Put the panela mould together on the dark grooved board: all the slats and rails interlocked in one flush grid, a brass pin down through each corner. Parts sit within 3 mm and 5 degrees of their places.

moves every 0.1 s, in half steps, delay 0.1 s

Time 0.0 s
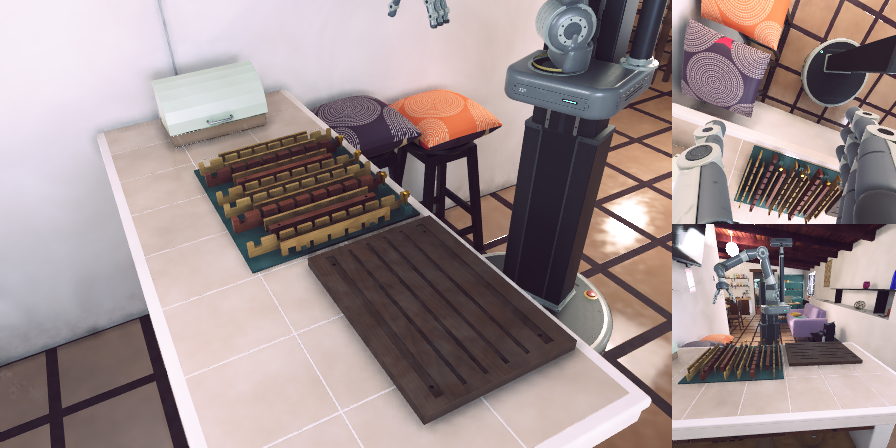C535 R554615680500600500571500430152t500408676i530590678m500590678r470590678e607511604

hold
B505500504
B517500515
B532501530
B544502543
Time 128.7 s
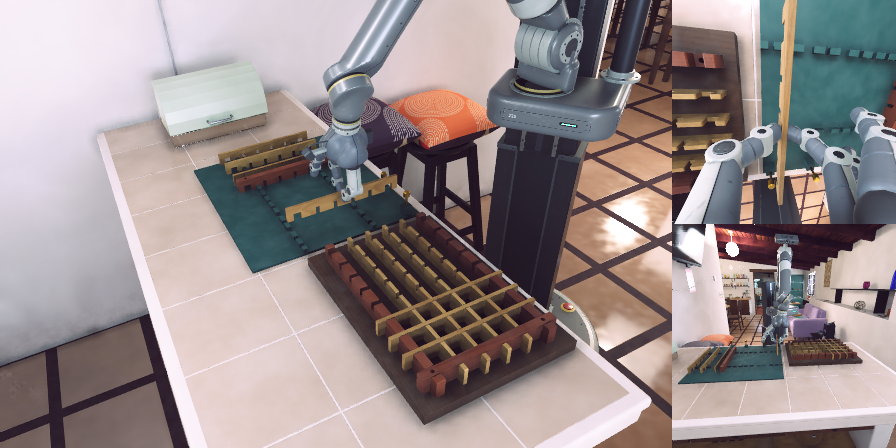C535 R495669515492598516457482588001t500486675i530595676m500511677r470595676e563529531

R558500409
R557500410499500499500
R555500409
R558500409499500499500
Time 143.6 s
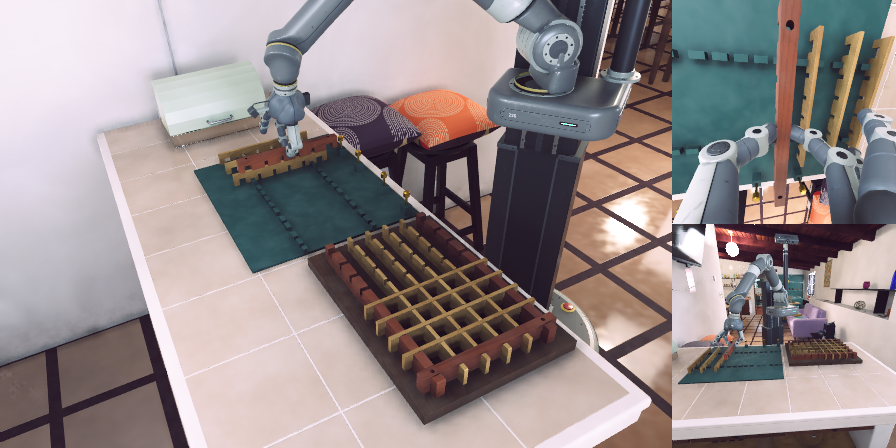C535 R459669575491598516457481588011t500480675i530601673m500515678r470600674e543539559

R558496414499500499500e531470466
R560500413497500497500i500496502r500496502e531474469
R558500414e529478464
R560500413e529480461
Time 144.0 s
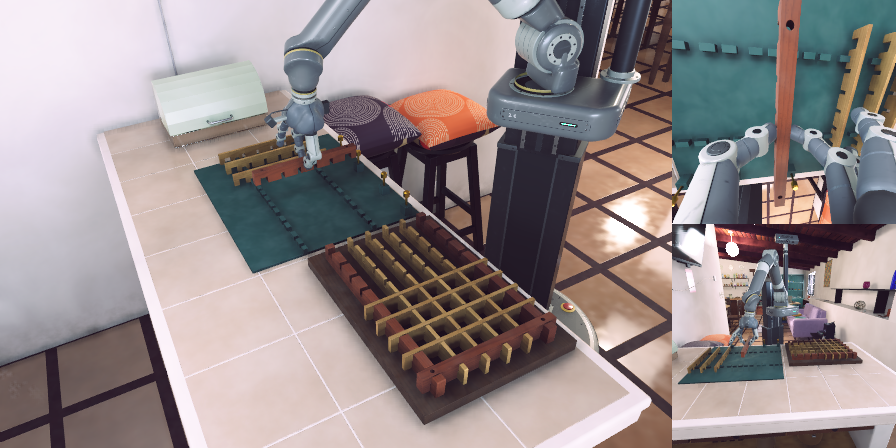C535 R471669559492599515457483588011t500480675i530595676m500515678r470597675e548534553

R558498412497500497500
R560500413r500498501
R558500414
R560500413
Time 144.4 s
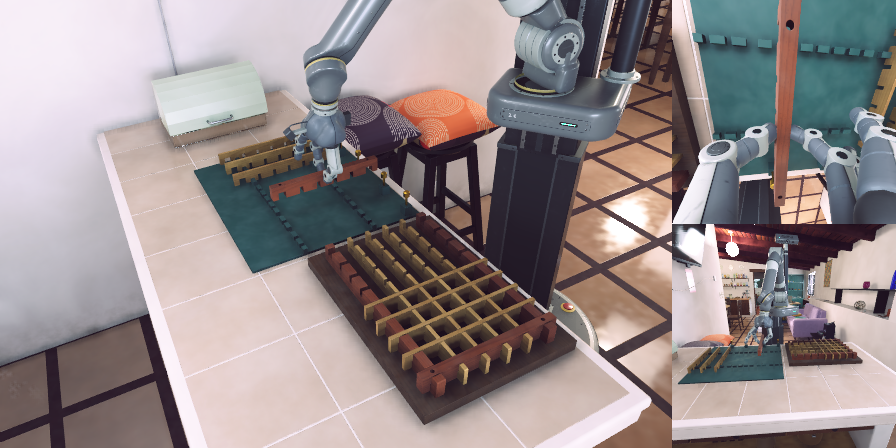C535 R484669540492599514456484589011t500480675i530594676m500515678r470596676e555530545

R560498413497500497500
R558500414
R557500416
R560498413499500499500e525494471
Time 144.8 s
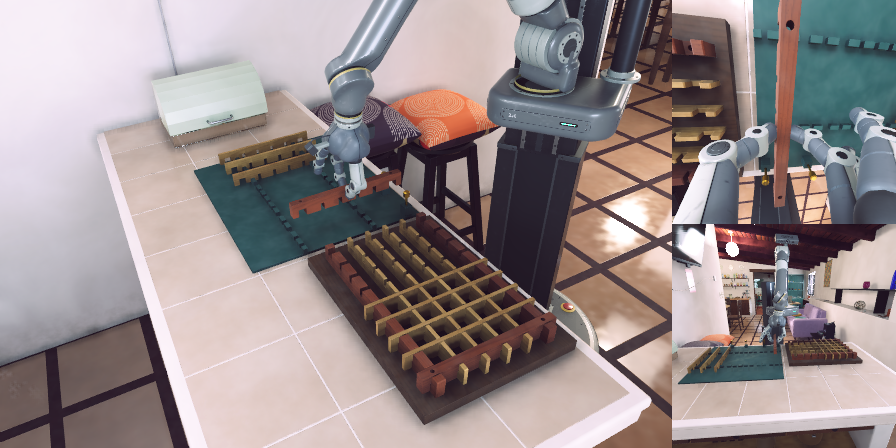C535 R497669521493599513456486589011t500480675i530594676m500515678r470595677e562527536

R560500413497500497500
R556502417
R550504426
R538512444499500499500
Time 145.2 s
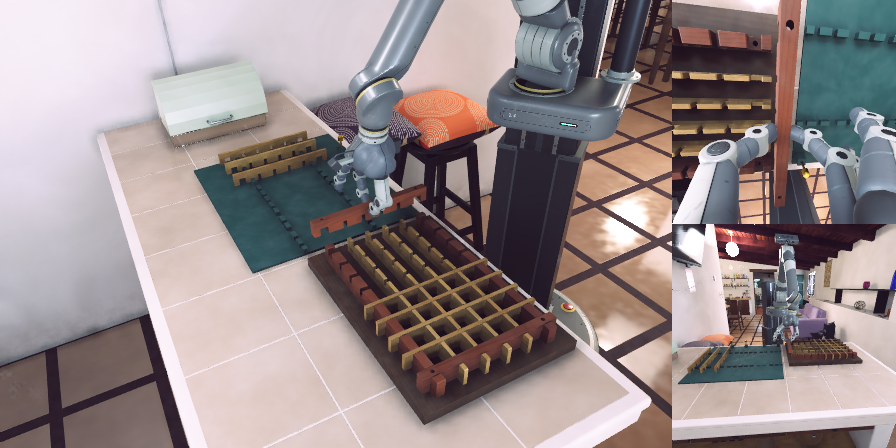C535 R509669502494599512456487589011t500480675i530594676m500515678r470595677e568526529

R524520467
R510516487
R501508496
hold
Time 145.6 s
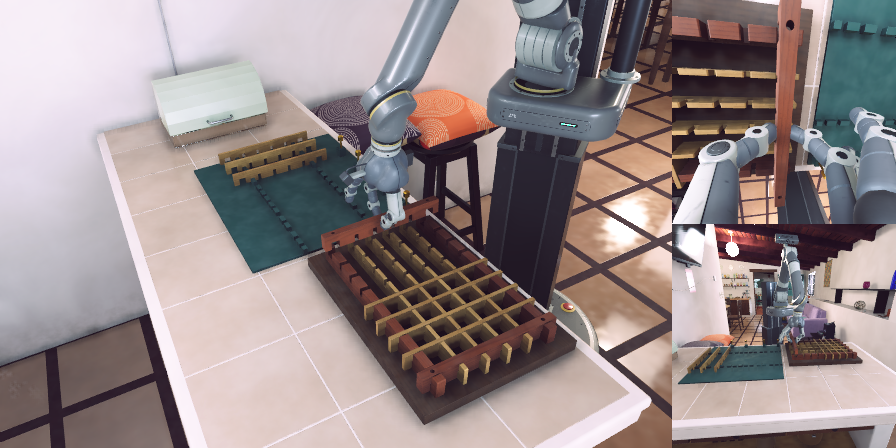C535 R514673495495599511456487589011t500480675i530594676m500515678r470595677e569528524

hold
hold
R497512500501500501500
R496526499
R499530499501500501500
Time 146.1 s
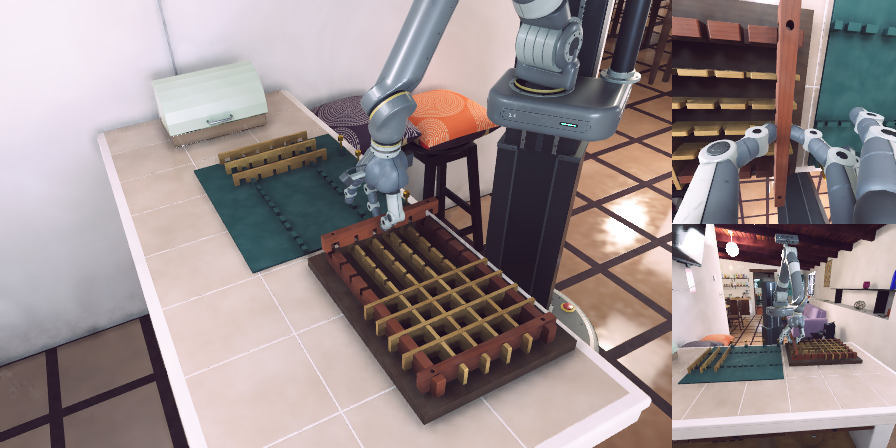C535 R514674495494599512456487589011t500480675i530594676m500515678r470595677e569529524

R499526499
R500520500
R500514500
R499508499
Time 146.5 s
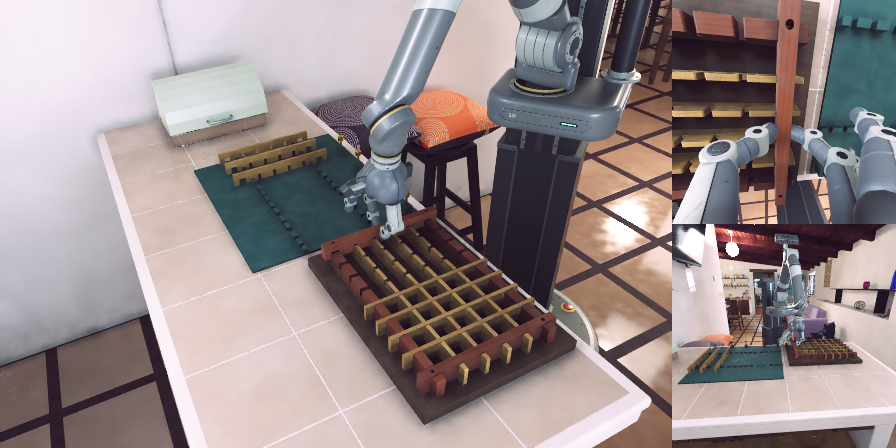C535 R513680495494599512456486589011t500480675i530594676m500515678r470595677e566532521

R497506497
R500506500
R504508501
R503516500
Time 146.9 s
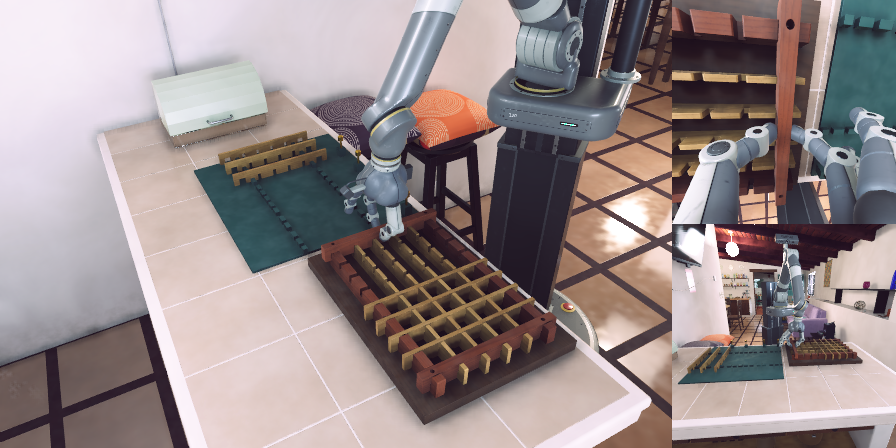C535 R513680495494599512456486589011t500481675i530594676m500515678r470595677e566532520

R499520499
R499520499
R500516500
R500508500
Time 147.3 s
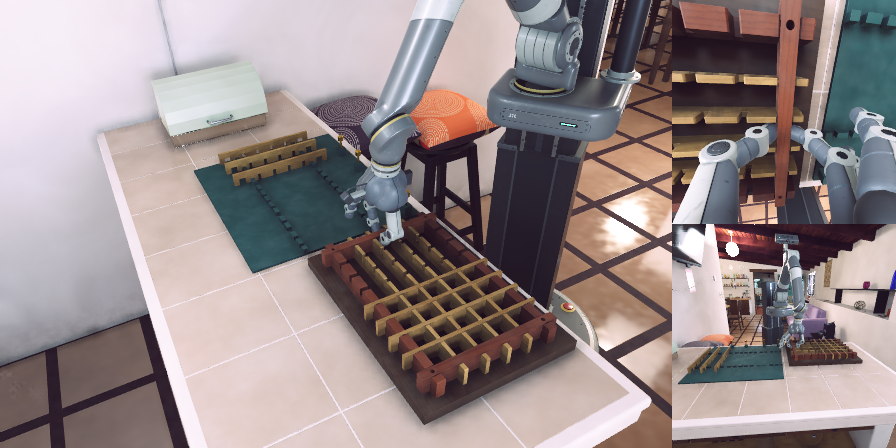C535 R513684495494599512456486589011t500481675i530594676m500515678r470595677e564534519

hold
hold
Rt500509497m500485495
R500508500t500499500m500499500
Rt500498500m500501500
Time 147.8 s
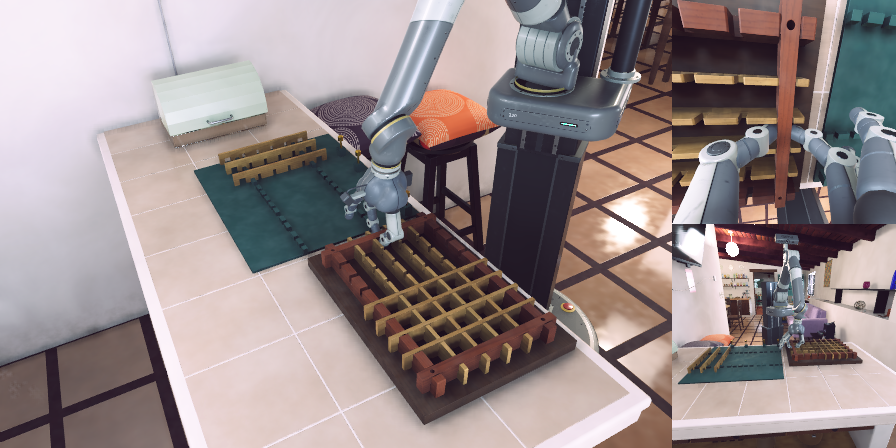C535 R513684495493599512456486589012t500481675i530594676m500516678r470595677e564535518

Rt500497500m500502499
R501502501t500496500m500503499
Rt500494500i500509496m500506499r500508496
Ri500519490m500506500r500517491
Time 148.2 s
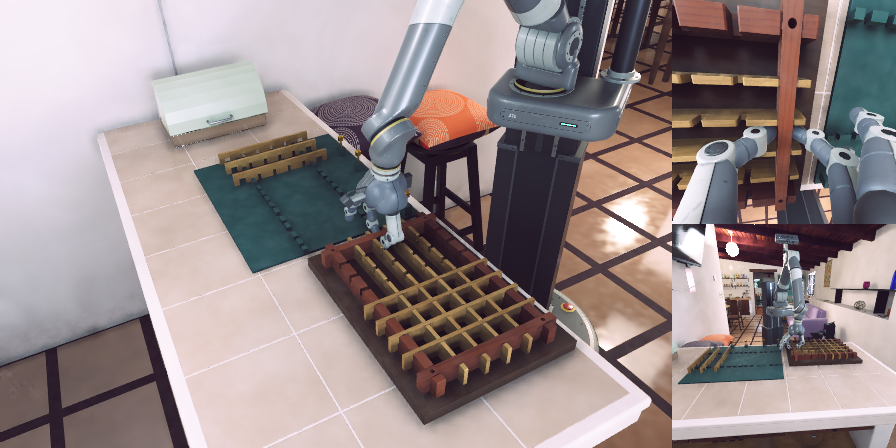C535 R513686495494599512456486589017t500478675i530594676m500519678r470595677e564535518

Rt500498501i500520489r500522486
R500494500i500517489m500502501r500519487
R500482500i500512490r500511491
R497470503t500505500i500510491m500496500r500511491
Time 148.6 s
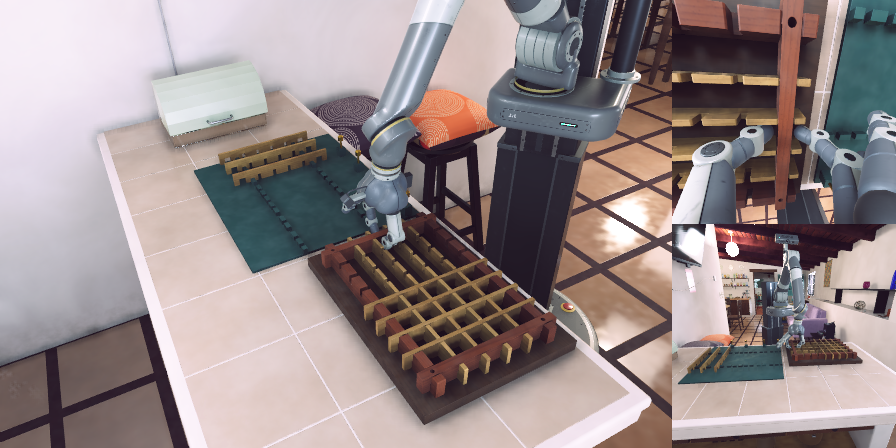C535 R513684495494599512456486589027t500474676i530616664m500524678r470615665e565534519

R494460509t500505500m500495500e510478527
R483462526t500506500m500495500
R467474551m500495500
R453488571503500500500t500505499i500499501m500493498r500500499
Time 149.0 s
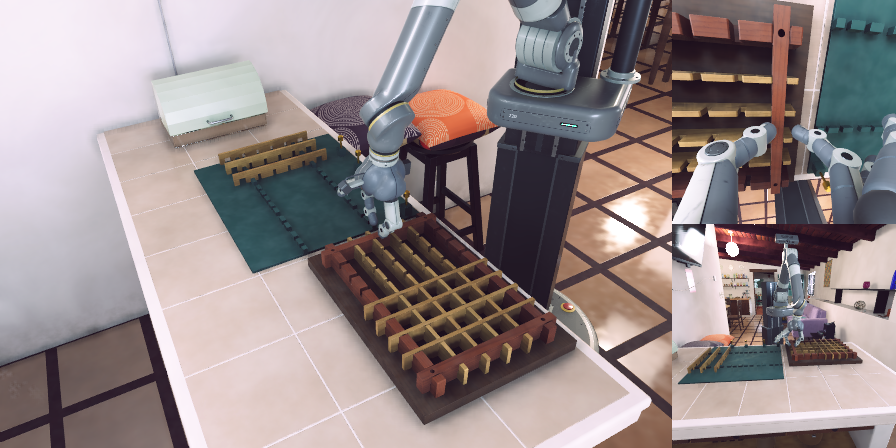C535 R512677498493599512456486589019t500478676i530624657m500520678r470624658e566531523

R446496584t500501500i500501500m500498500r500501499
R443500590r500501499
R442500591501500501500
R442500588
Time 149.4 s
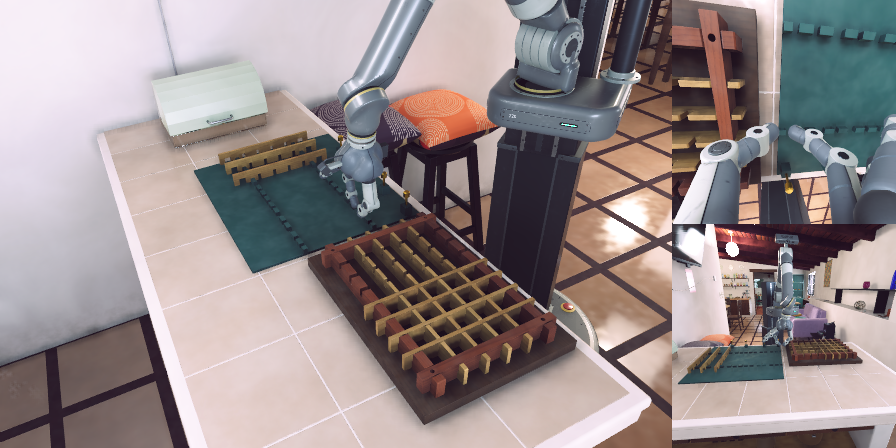C535 R499676518493599513456485589012t500481676i530625656m500517678r470625657e560530533

R442500588501500501500e468508544
R442500591503500503500e468510544
R442500591
R443500587503500500500
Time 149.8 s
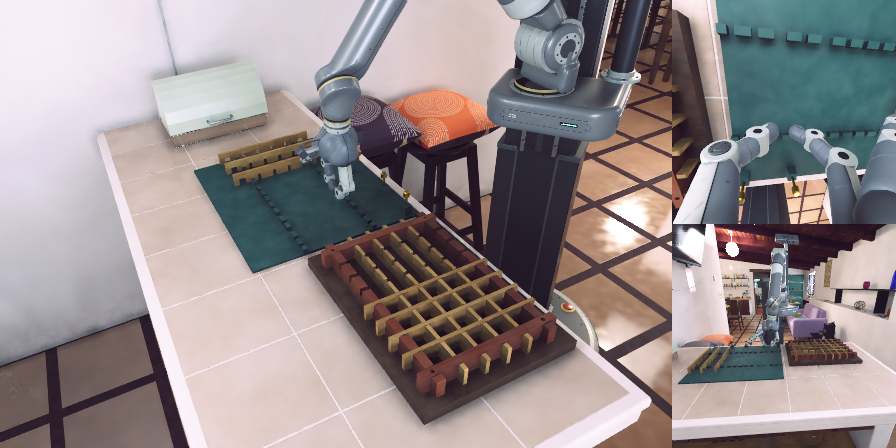C535 R487676535493599514456484588012t500481676i530625657m500517678r470625657e554532541

R443500587
R442500588501500501500
R443500590503500503500
R443498590
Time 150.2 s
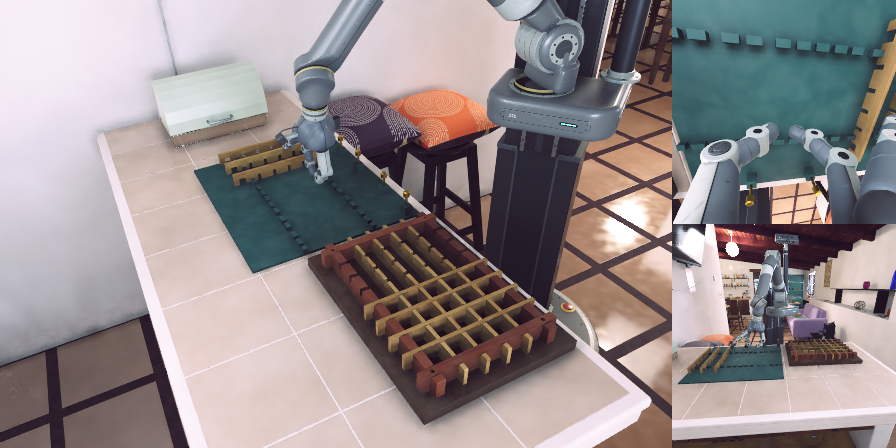C535 R473676557493598516456482588012t500481676i530625657m500517678r470625657e546537552

R443500590
R442500591501502501500e471528550
R442500591503502503500e471532550
R444502586503500503500
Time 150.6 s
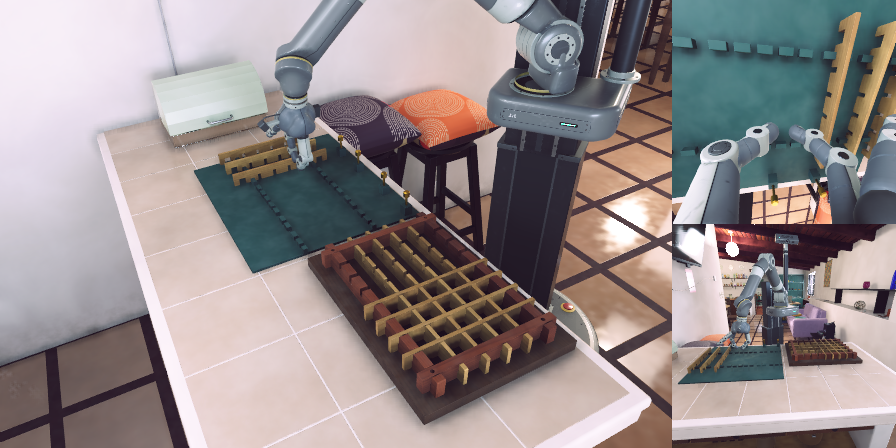C535 R461676575492598517457481588012t500481676i530625657m500517678r470625657e541542559

R447506580
R457514564
R474526541501500501500
R487528519
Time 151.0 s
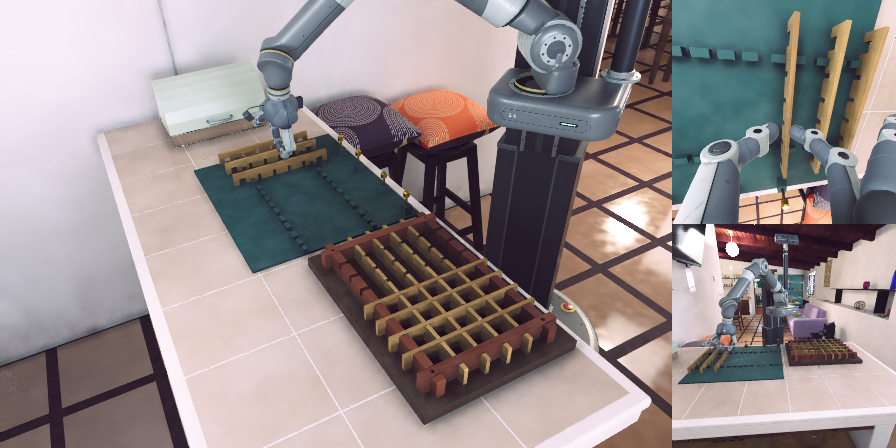C535 R450678592492598518457480588012t500481676i530625657m500517678r470625657e534551569

R497516506
hold
R501500499
hold
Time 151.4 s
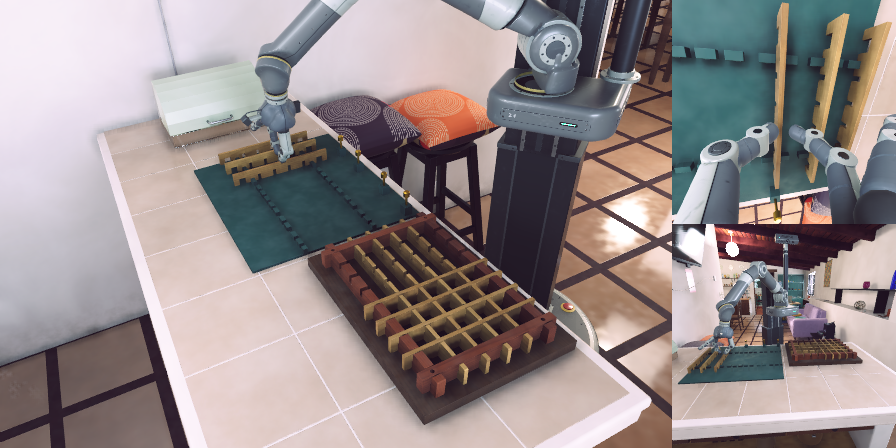C535 R448681595491598519457480588012t500481676i530625657m500517678r470625657e532554570

hold
hold
R499518499
R497534497
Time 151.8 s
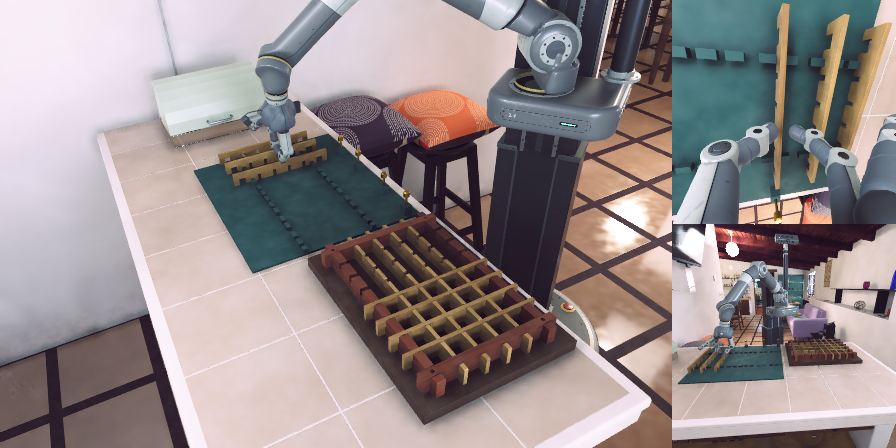C535 R448682595491598519457479588012t500481676i530625657m500517678r470625657e532555569

R497534497
R499520499
R500508500500500503500
R500500500
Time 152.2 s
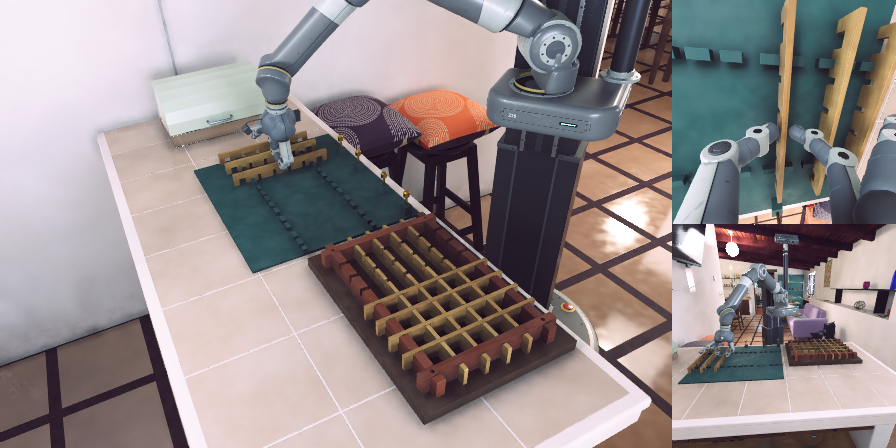C535 R448688594491598519457479588012t500481676i530625657m500517678r470625657e530558569

hold
Rt500504500m500496500
Rt500505500m500495500
Rt500505500m500495500
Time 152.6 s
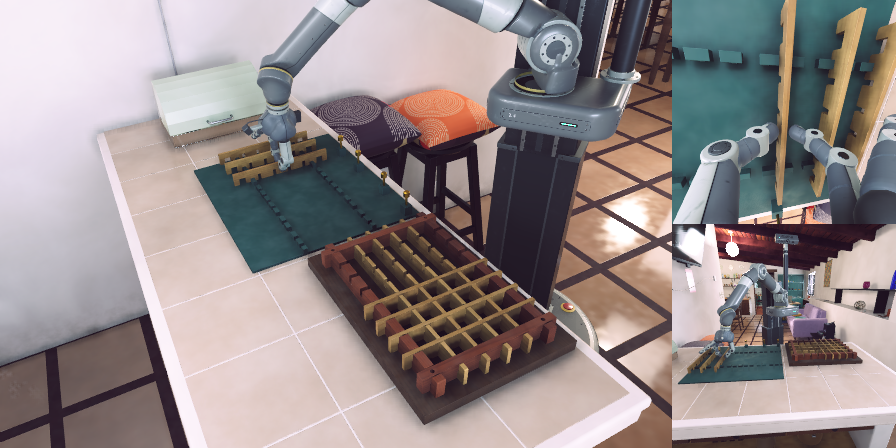C535 R448688594490598519457479588012t500481676i530625657m500517678r470625657e530558569

Rt500505500m500495500
Rt500503499m500495498r500499501
Rt500510496i500496503m500484493r500495504
Rt500516492i500493506m500475487r500493506
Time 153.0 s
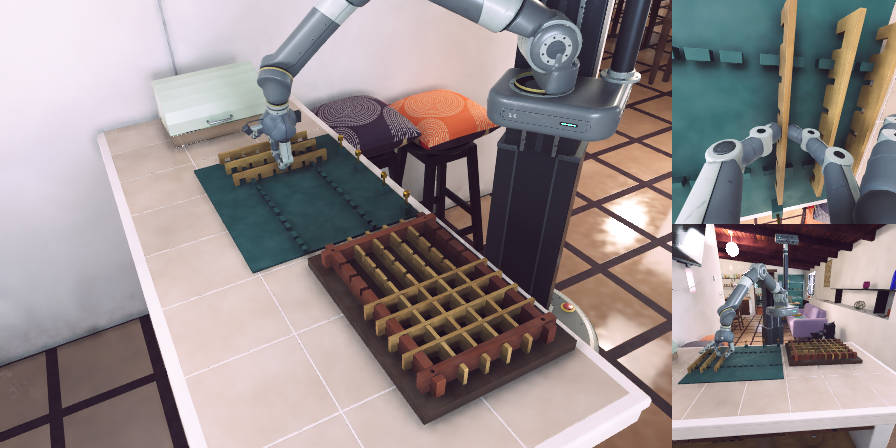C535 R448688594490598519457479588004t500485676i530625657m500513678r470625657e530558569

Rt500518491i500490508m500473485r500493506
R500498500t500519491i500492506m500472485r500492506
R500488500i500494504r500492506
R500472500i500497502r500492506
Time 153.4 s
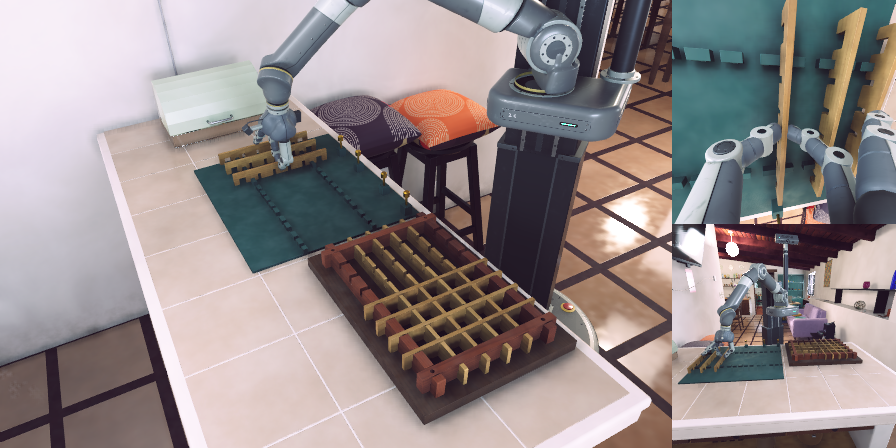C535 R448688594490598519457479588001t500486675i530610669m500511677r470616664e530558569

R501448501r500492505
R501430499r500492505
R511428483i500503498r500492505
R522440463r500492504e531454485
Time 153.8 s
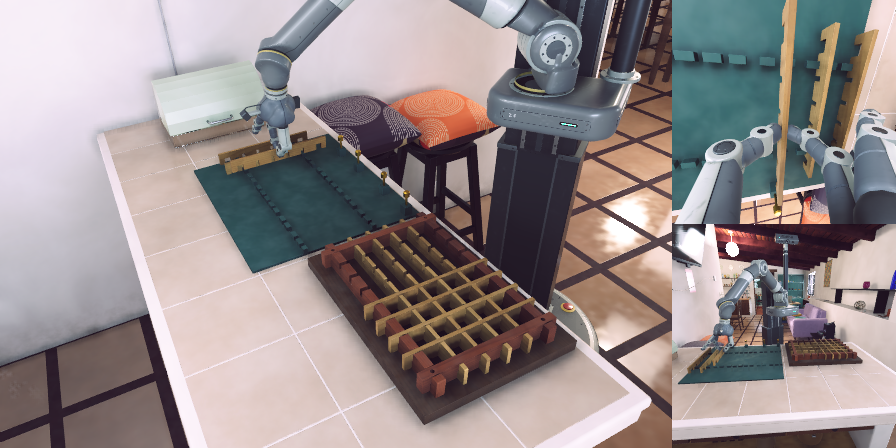C535 R448676594490598519457479588001t500486675i530605672m500511677r470606671e534551569

R537462439500500497500
R550482417
R557494407499500499500r500495502
R558498406
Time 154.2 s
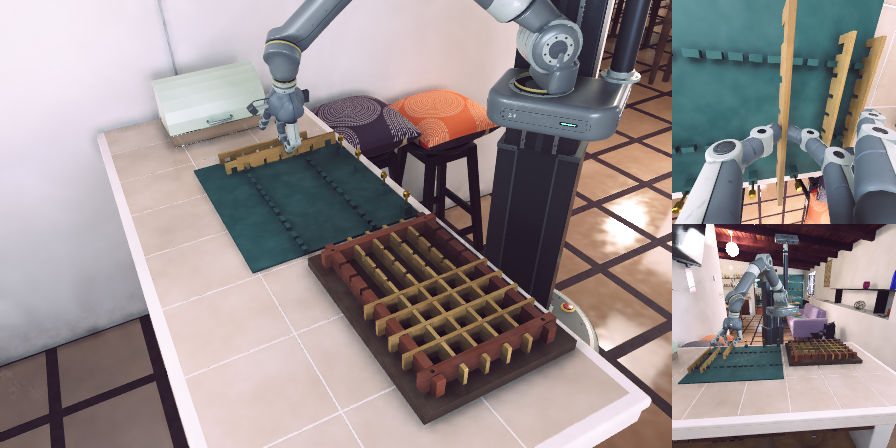C535 R457669579490598518457479588001t500486675i530605672m500511677r470599674e541541563

R560500407
R558500406
R558500406499500499500e529478464
R558500406
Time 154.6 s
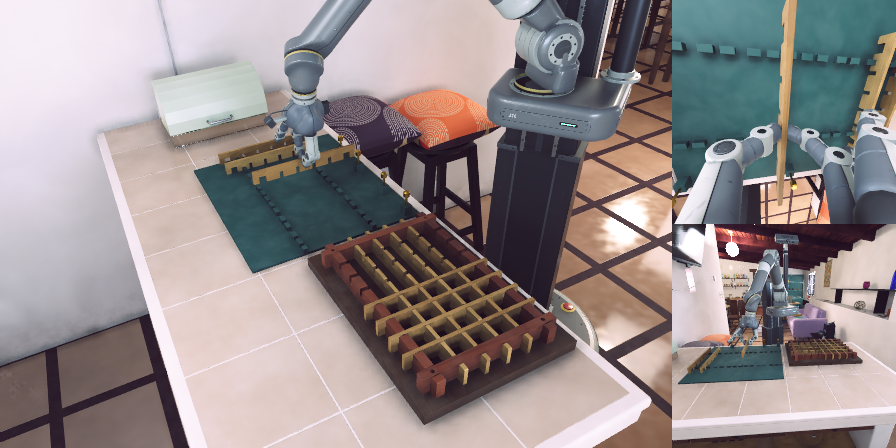C535 R470668558490598518457480588001t500486675i530605672m500511677r470596676e549534552

R558498409497500497500
R558500406
R558500406
R558500406
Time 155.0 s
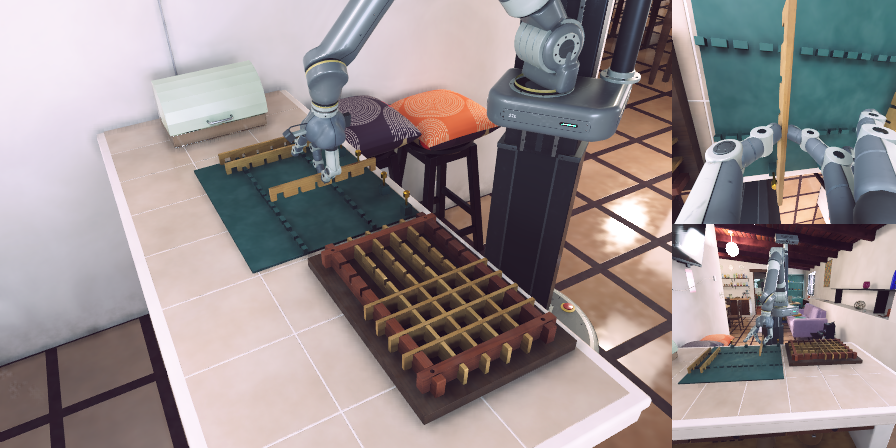C535 R483668538491598517456481588001t500486675i530606672m500511677r470595676e556530543

R557498407499500499500
R560500407
R558500406e524496467
R558500406499500499500
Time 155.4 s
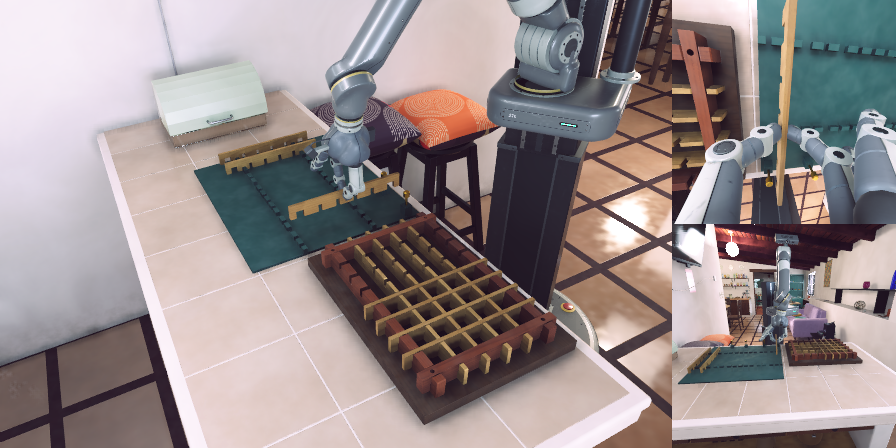C535 R496668517492598516457482588001t500486675i530606672m500511677r470595676e563528534

R557500407
R557500407499500499500
R558500406497500497500
R558500406
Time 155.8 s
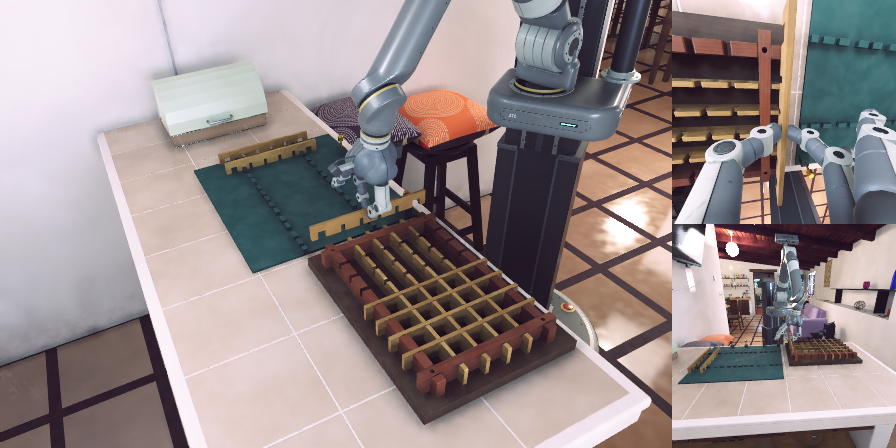C535 R509668496492598515457483588001t500486675i530606672m500511677r470595676e569528526

R558500409
R557500407
R555502409499500499500
R551504416e514514469
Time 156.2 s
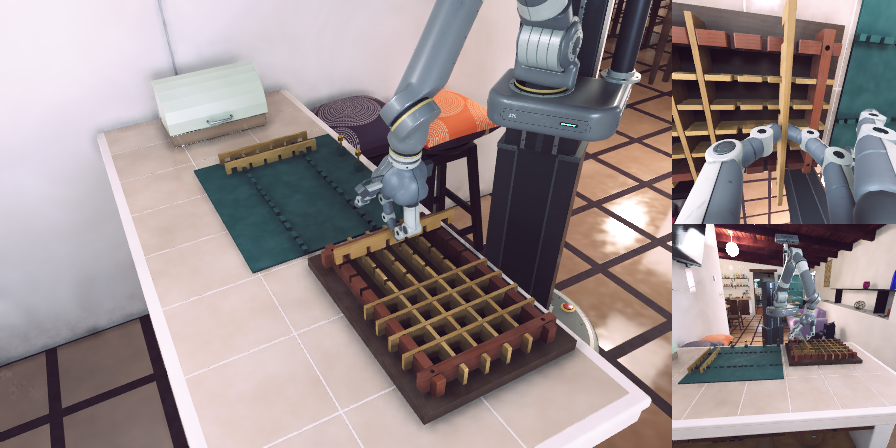C535 R522669476493599515457484589001t500486675i530606672m500511677r470595676e574529517

R539512437
R525518460
R513516481
R504508496
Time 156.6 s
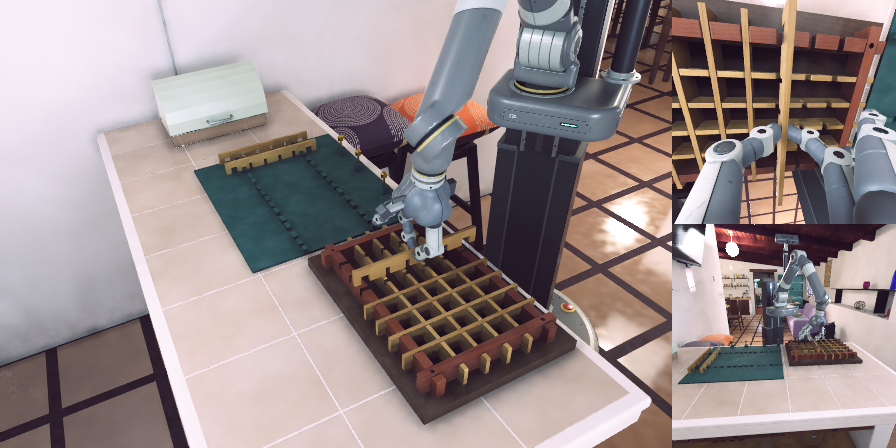C535 R530671463493599515456484589001t500486675i530606672m500511677r470595676e576533510

R499502501497500500500
hold
hold
hold
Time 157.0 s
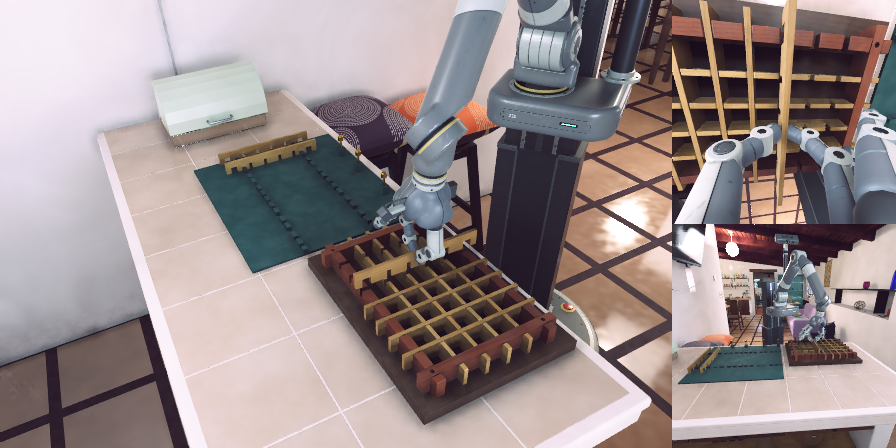C535 R530672463493599514457485589001t500486675i530606672m500511677r470595676e576533509

R497512500
R496526499
R496530499501500501500
R499526499
